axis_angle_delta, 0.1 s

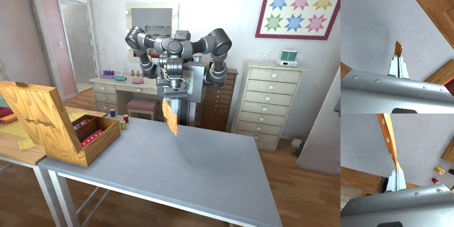R 455 36 258, 2 2 -100, 58 -82 0, 2. L 594 137 257, 13 10 -99, 58 -81 -1, 2. Base. Camera 1291 374 590, -85 -32 -42, -37 93 3

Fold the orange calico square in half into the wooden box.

right position: -0.1 0.0 0.0; rotation: -0.10 -0.96 -0.25 0.1; gripper: 0.0
left position: -0.1 0.0 0.1; rotation: 0.20 -0.97 -0.16 0.1; gripper: 0.0
base: 0.0 0.0 -6.9
